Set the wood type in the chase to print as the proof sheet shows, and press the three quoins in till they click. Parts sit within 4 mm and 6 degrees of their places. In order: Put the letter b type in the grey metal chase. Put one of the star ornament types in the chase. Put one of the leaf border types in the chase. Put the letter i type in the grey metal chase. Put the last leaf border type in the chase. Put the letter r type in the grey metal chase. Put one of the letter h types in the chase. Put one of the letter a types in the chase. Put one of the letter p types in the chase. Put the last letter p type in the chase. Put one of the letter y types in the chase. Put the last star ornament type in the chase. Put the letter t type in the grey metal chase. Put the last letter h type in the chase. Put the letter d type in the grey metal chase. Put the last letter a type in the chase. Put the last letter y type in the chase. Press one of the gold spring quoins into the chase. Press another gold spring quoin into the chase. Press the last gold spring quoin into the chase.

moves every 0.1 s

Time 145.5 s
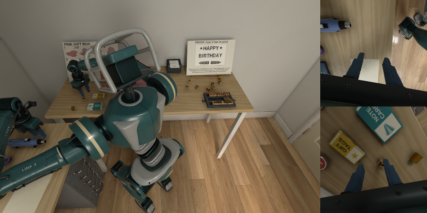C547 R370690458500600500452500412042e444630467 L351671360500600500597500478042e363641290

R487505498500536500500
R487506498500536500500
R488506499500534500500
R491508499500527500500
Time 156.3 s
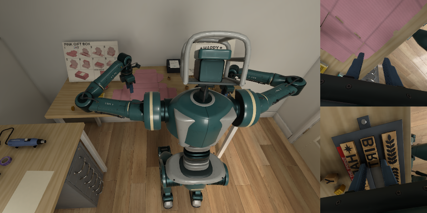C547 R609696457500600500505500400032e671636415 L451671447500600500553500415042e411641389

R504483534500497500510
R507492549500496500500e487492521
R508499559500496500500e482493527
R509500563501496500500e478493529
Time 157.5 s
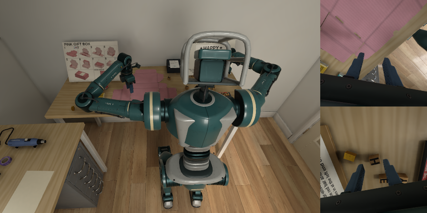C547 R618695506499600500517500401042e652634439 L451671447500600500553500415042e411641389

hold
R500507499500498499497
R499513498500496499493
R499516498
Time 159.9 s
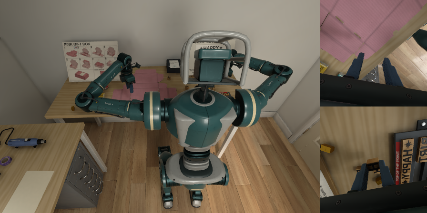C547 R612689485501600501514501401025e660631430 L451671447500600500553500415042e411641389

R485501436499506501500
R485501437499506501500
R486502441499505500500
R490509456499504500500
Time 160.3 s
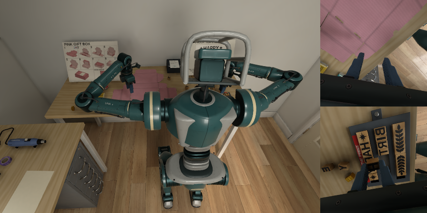C547 R605689460501600501506501400025e668632420 L451671447500600500553500415042e411641389

R494516474
R497513488
hold
hold
hold
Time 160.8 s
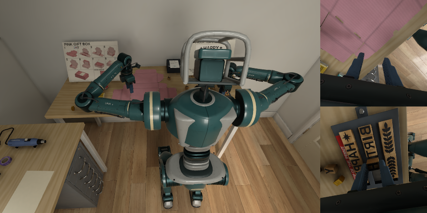C547 R604693456500600500505500400025e669634419 L451671447500600500553500415042e411641389

R501503501
R501505501
R501508500e501499499
R501510500
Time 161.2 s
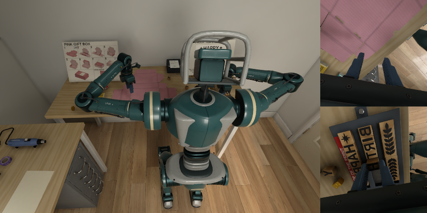C547 R604696456500600500505500400025e669634419 L451671447500600500553500415042e411641389

R501511500
R501511500
R502508500
R502505500
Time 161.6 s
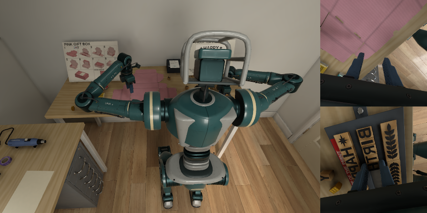C547 R605700456500600500505500400025e669635419 L451671447500600500553500415042e411641389

R502502500
hold
hold
hold
R500501500500501500510
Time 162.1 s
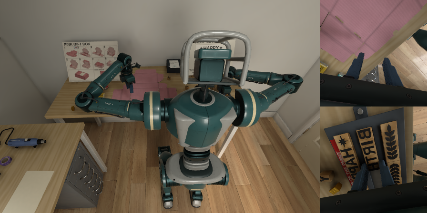C547 R605700456500600500505500400025e670636418 L451671447500600500553500415042e411641389

R500501500500501500507
hold
hold
R500496500
R500490500500499500500
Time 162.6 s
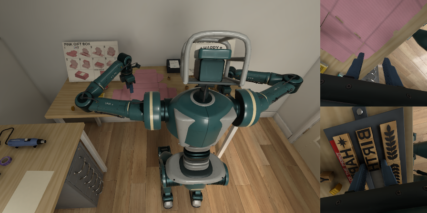C547 R605700456500600500504500400032e670636418 L451671447500600500553500415042e411641389

R495484504
R486480512500498500500
R475483523500495500510
R464492533500493500500
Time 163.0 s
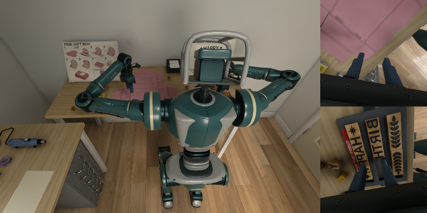C547 R600692461500600500508500400033e665632424 L451671447500600500553500415042e411641389

R457499540500493500500e459489544
R454500542500493500500
R455499542500492500500
R455500541500492501500
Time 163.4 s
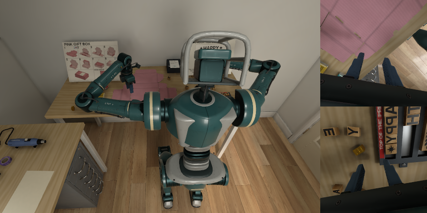C547 R582692479500600500519499402042e647629443 L451671447500600500553500415042e411641389

R462504535500493501500
R473509525501495500500
R485510515
hold
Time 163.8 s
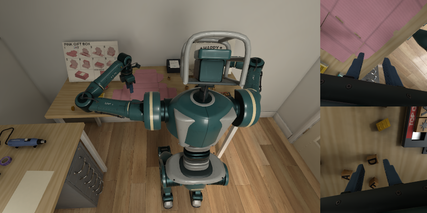C547 R570695490500600499526499403042e633631451 L451671447500600500553500415042e411641389

R499502502
R500500500
hold
R500503499500498500497
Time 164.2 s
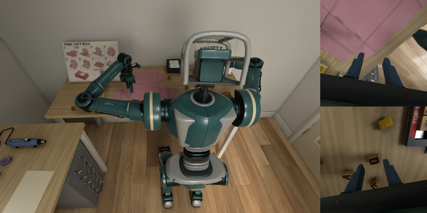C547 R570695491500600500526500404042e633631451 L451671447500600500553500415042e411641389

R500510499500496500500
R500515499500495500495
R500515499
R500511500
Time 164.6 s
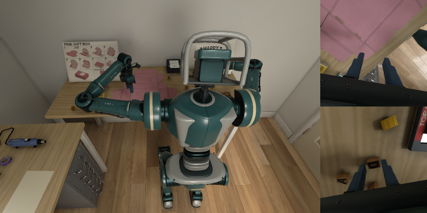C547 R570701490500600500532500405034e633634452 L451671447500600500553500415042e411641389

R501505500
hold
R500500500
hold
R500500500500500500484
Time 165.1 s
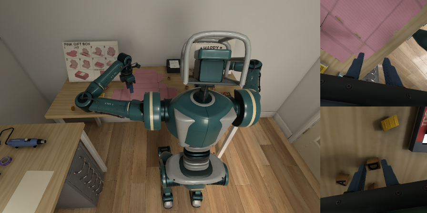C547 R570701490500600500531500405034e633634452 L451671447500600500553500415042e411641389

R500501500
hold
R500501500
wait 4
R500495500
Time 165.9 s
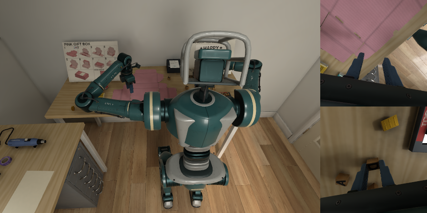C547 R570701490500600500531500405025e633634452 L451671447500600500553500415042e411641389

R500483500
R504473496500501500500
R510469489500502500500e513481491
R520475479500505500500
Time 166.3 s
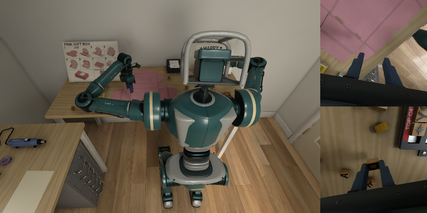C547 R573691487500600500529500404025e636630450 L451671447500600500553500415042e411641389

R531487467500508500500
R538498458499510500500
R541501455499510500500
R540501456499510500500
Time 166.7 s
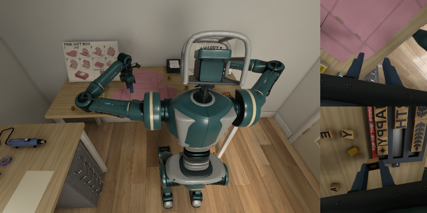C547 R588689469500600501516501401025e653628438 L451671447500600500553500415042e411641389

R539501457499510500500
R532506465499508499500
R522512476499505499500
R512513487499503499500
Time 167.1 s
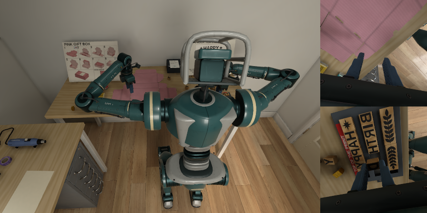C547 R599692456500600500506500400025e666632424 L451671447500600500553500415042e411641389

R505507495
hold
hold
R500504501
R500507501
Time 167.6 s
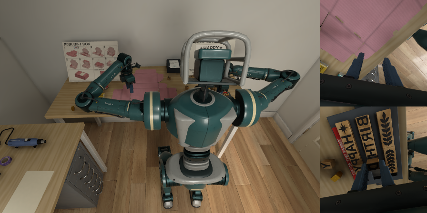C547 R600693456500600500505500400025e667633423 L451671447500600500553500415042e411641389

R500509501
R499510500501500501500
R500511500e499502500
R501511500
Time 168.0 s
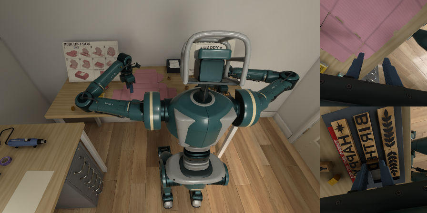C547 R600698456500600500505500400025e667634423 L451671447500600500553500415042e411641389

R502507501
R503505500
R502502500
hold
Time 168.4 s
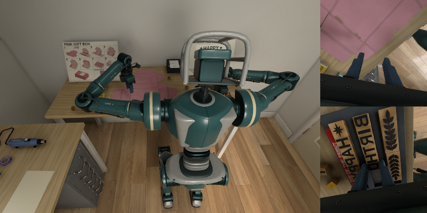C547 R600700456499600500505501400025e667635422 L451671447500600500553500415042e411641389

hold
R501501500500500500510
R501501500500500500507
hold
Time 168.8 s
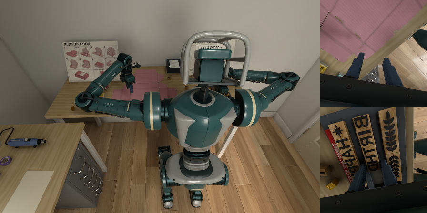C547 R601700456499600500505500400032e667635422 L451671447500600500553500415042e411641389

hold
R499496500
R499490500
R495483505
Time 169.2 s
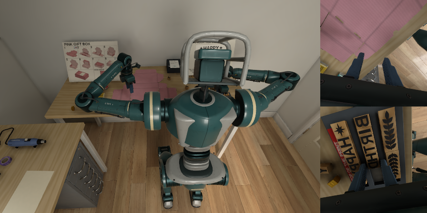C547 R600697456499600500505500400032e667634422 L451671447500600500553500415042e411641389

R488478514500501500500
R477481527500503500510
R465491540500505500500e465486538
R458498549500506500500
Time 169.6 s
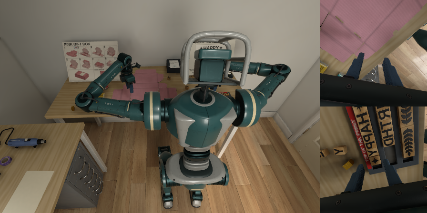C547 R589691469500600500500500400042e659630432 L451671447500600500553500415042e411641389

R456500552500506500500
R455500551500505500500
R455500551500505500500
R456500551501506500500
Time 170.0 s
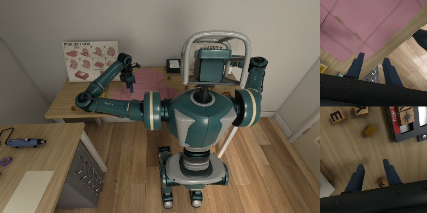C547 R571691492500600499492499400042e637629449 L451671447500600500553500415042e411641389

R457501551501506501500
R464504543501505501500
R474512531501503500500
R486513518501502500500
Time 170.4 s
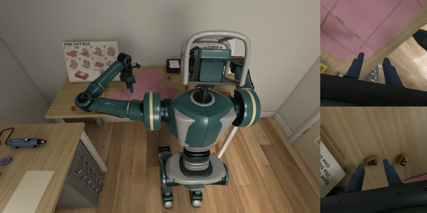C547 R558694508500600499485499401042e615632457 L451671447500600500553500415042e411641389

R495508508
hold
hold
hold
hold
